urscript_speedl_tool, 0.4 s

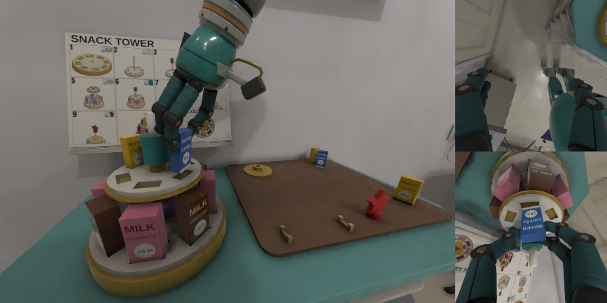R -76 51 247, -45 87 18, -38 -1 -92, 25, tips 0 -20 145, 12 26 146, -12 16 145. L -384 -58 -111, 0 100 0, 82 0 57, 126, tips 0 75 145, 12 -74 147, -12 -74 147. Base. Head -35 18. Camera 264, 0 31 95, 100 0 0

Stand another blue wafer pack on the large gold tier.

speedl(in_tool([-0.013, -0.008, 0.005, 0.06, 0.26, 0.21]), a=5) # right
rq_move(235) # right
set_thumb([0.000, 0.000, 0.000]) # right
set_index([0.000, 0.000, 0.000]) # right
set_middle([0.000, -0.003, 0.000]) # right
speedl(in_tool([0.000, 0.000, 0.000, 0.00, 0.00, 0.00]), a=5) # left
rq_move(0) # left
set_thumb([0.000, 0.000, 0.000]) # left
set_index([0.000, 0.000, 0.000]) # left
set_middle([0.000, 0.000, 0.000]) # left
set_base([0.000, 0.000, 0.000])
set_head([0.00, 0.00])
